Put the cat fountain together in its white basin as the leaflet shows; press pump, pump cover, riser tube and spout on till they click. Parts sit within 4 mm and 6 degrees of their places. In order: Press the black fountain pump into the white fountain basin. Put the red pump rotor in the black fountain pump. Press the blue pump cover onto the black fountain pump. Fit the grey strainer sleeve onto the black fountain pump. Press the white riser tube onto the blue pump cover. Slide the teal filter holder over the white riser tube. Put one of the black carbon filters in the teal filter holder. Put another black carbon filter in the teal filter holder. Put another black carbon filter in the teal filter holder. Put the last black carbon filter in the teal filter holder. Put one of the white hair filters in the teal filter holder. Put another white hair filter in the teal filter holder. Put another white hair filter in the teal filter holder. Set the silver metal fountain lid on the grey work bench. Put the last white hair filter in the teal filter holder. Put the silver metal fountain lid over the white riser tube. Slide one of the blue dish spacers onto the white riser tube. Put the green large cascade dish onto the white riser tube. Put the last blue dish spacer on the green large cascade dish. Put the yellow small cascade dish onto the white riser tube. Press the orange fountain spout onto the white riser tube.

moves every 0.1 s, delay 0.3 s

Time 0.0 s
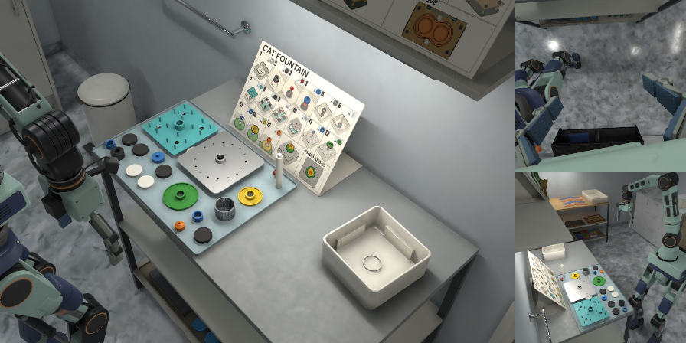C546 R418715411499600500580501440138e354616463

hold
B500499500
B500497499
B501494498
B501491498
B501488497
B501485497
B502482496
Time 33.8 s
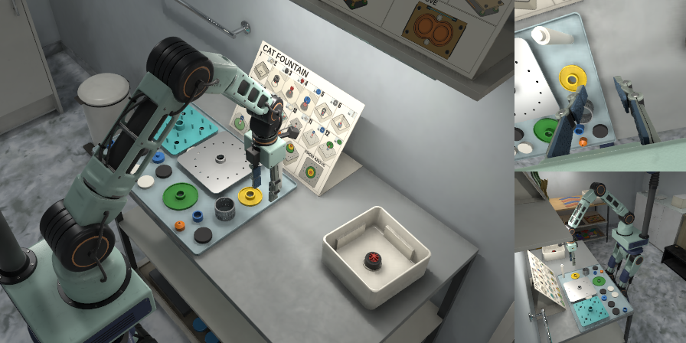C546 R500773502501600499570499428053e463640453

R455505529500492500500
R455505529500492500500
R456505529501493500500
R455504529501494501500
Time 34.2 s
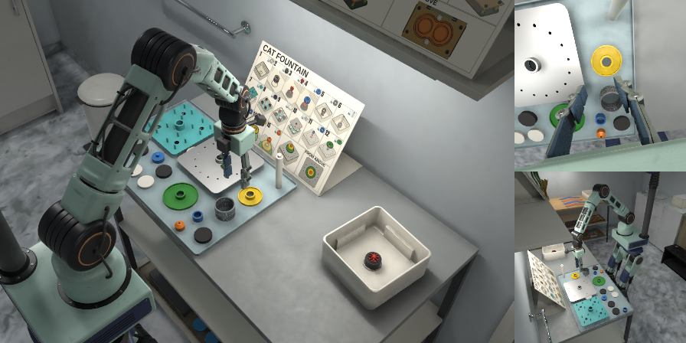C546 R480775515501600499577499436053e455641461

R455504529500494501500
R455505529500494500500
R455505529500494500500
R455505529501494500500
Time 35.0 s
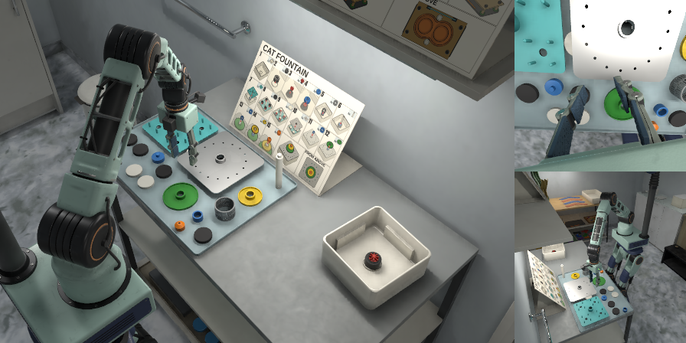C546 R441779541501600499588499453053e436650478

R477504515
R487505508
R495503504
hold
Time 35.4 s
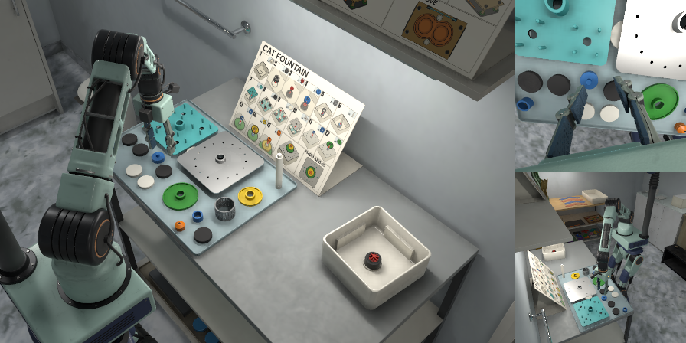C546 R425781551501600499591498458053e428656484

hold
hold
R500508499
R500516499
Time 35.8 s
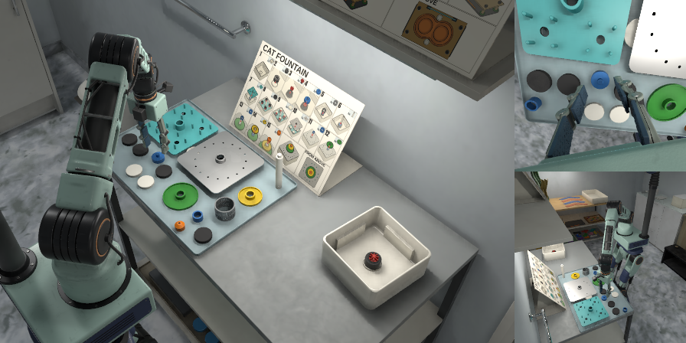C546 R423782553501600499591498458053e428657484

R500521500
R500520501e505513506
R500516500e505511505
R500511500e502507503
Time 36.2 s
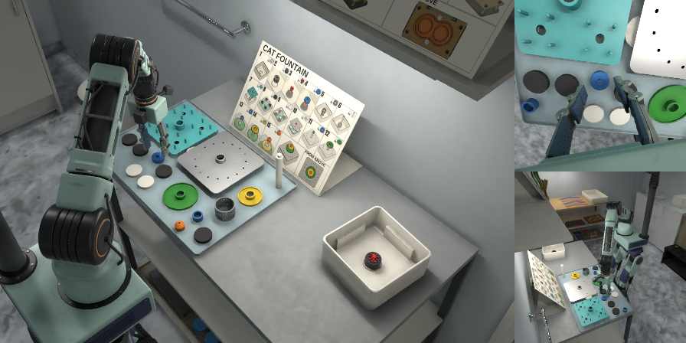C546 R423786553501600499591499458053e428660486

Re500503501
R500501500
R501500500500500500475
hold
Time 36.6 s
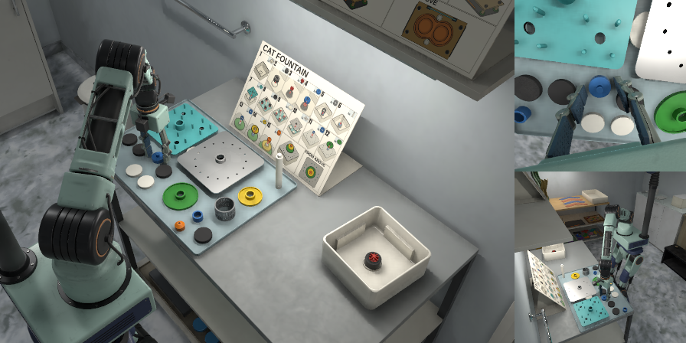C546 R422793553501600499591499458053e429664488

hold
hold
hold
hold
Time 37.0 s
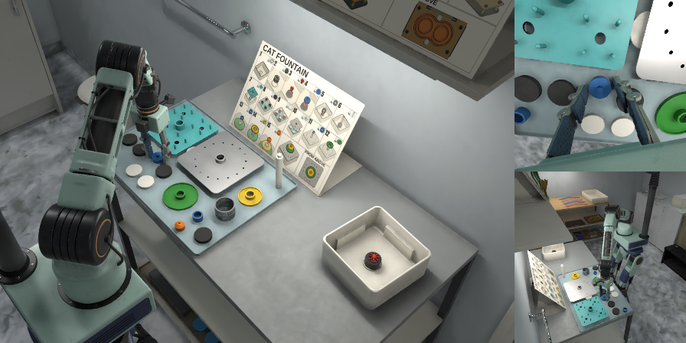C546 R423793553501600499591499458039e429664488

hold
hold
R499491500
R501481499
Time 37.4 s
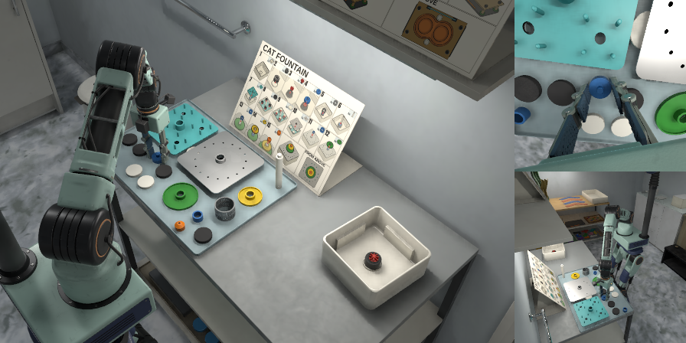C546 R423793553501600499591499458038e429664488

R512473492
R525472484500501501500
R536476478500503501500
R540484474499503500500
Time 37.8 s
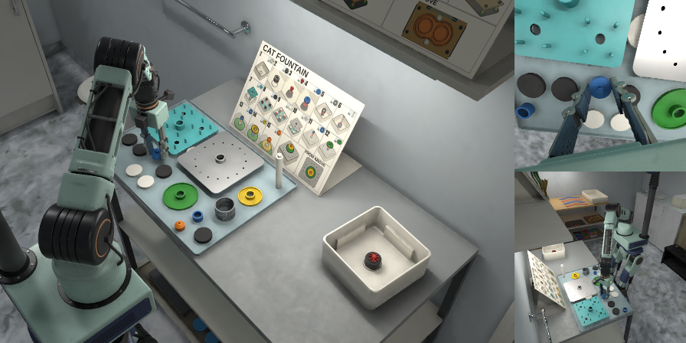C546 R424786551501600499591498458038e430658485

R542491473499504500500
R543493472499504500500
R544494472499504500500
R543495472499504500500
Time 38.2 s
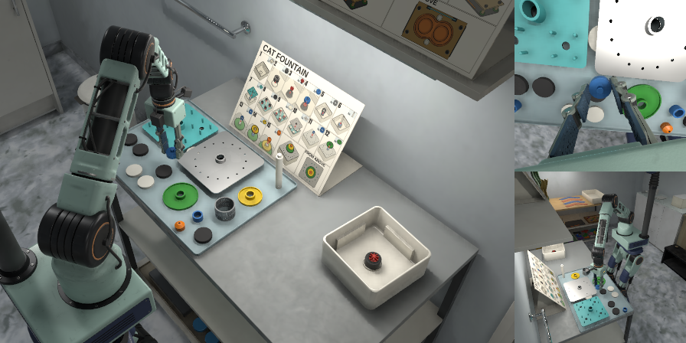C546 R441778540500600500588500453038e439648476

R544496472499504500500
R543496472500504500500
R542496472500505500500
R543496472499505499500
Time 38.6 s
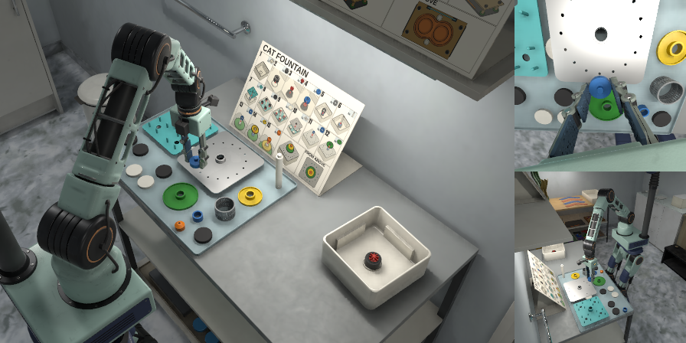C546 R460775528500600499586500448038e448643467

R544496473499504499500
R543496473499505500500
R543496472500505500500
R544495472500505500500
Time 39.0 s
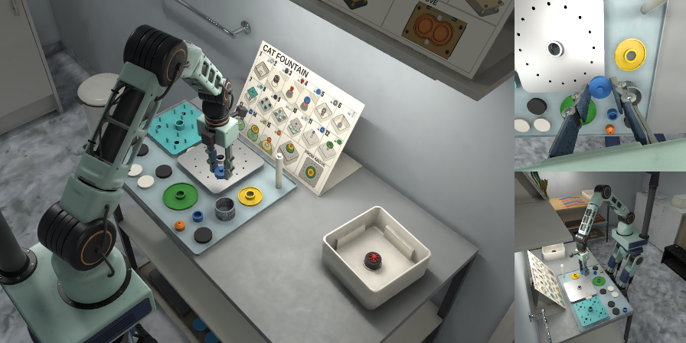C546 R479774515500600499582499442038e456640459

R543495472500505500500
R543496472500505499500
R543496473500505499500
R544496473500505500500
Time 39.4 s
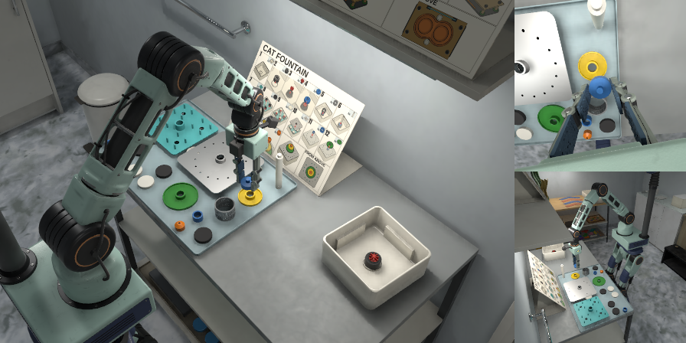C546 R498772503500600499577500436038e464639451

R544496472499505500500
R543496472500505499500
R543496472500505499500
R544495472500505499500
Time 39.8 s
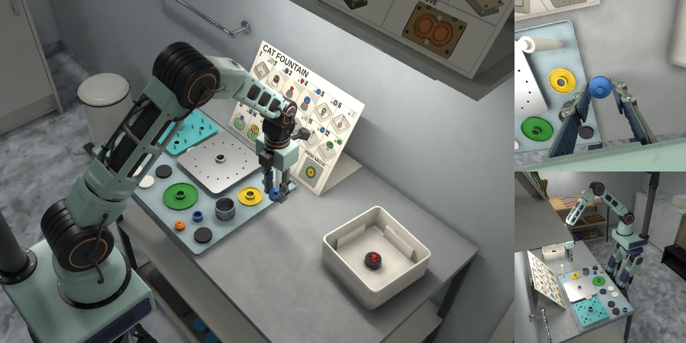C546 R517770491500600499572499431038e472641444

R544496473500504500500
R543496473500504500500
R543496472500504499500
R543497473500504499500
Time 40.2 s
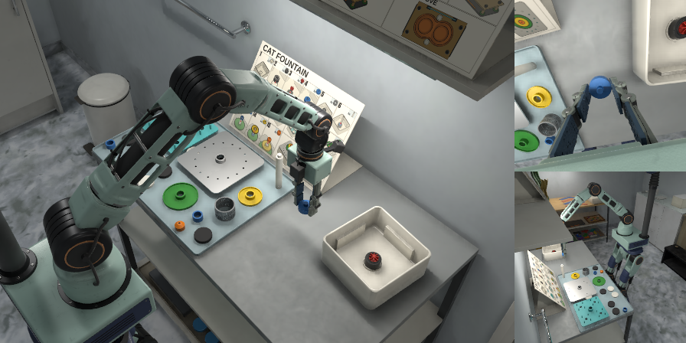C546 R536768478500600499567499426038e479644438

R544499472500504500500
R544503472500504500500
R542509473500504499500
R540514475500503499500
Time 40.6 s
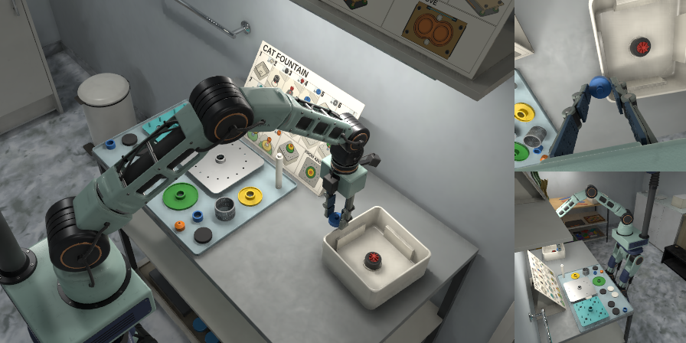C546 R555767466499600499562500422038e487652432

R531522481500502499500
R521527488500502499500
R510524494
R503517498
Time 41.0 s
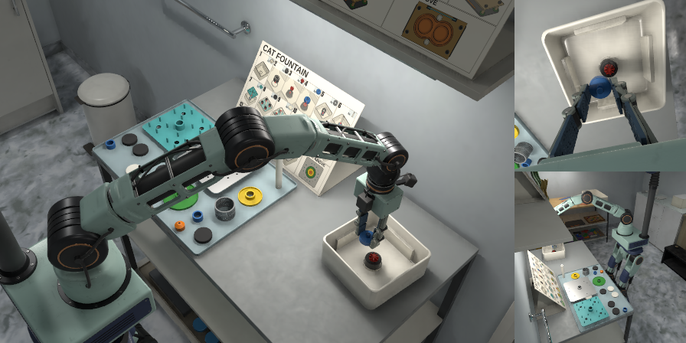C546 R571773455499600499558500419038e497666428

R500508500
hold
R500500500
hold
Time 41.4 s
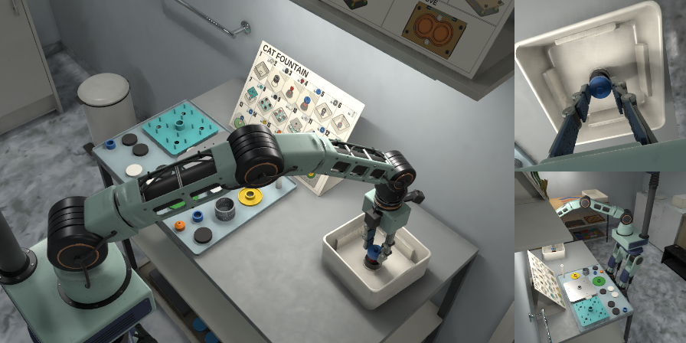C546 R574781454500600499558499418038e499672428

hold
R500501500
R500503501
R500505501
R500505500
R500505500
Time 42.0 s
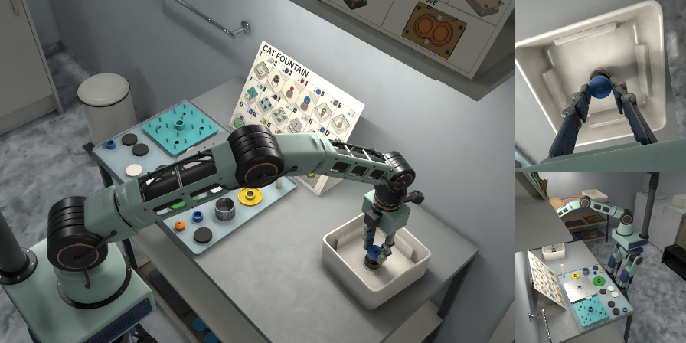C546 R574781454500600499558499418038e499673428

R500505500
R501506500
R500506500
R499506500
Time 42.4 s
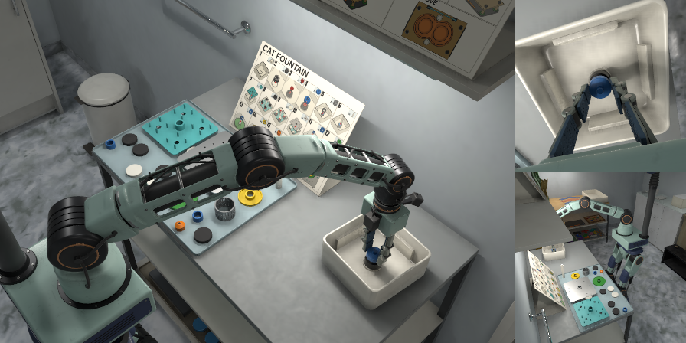C546 R574783454500600499558499418038e500674428

R499506499
R498508499
R498510499
R497512499
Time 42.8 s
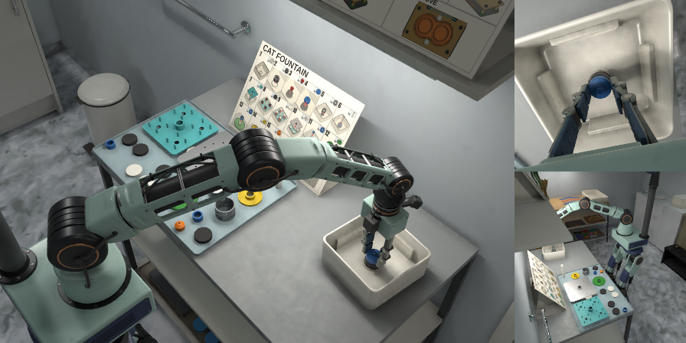C546 R574785454500600499558499418038e500675429

R501501500500500500500
R500500500500500501500
hold
hold
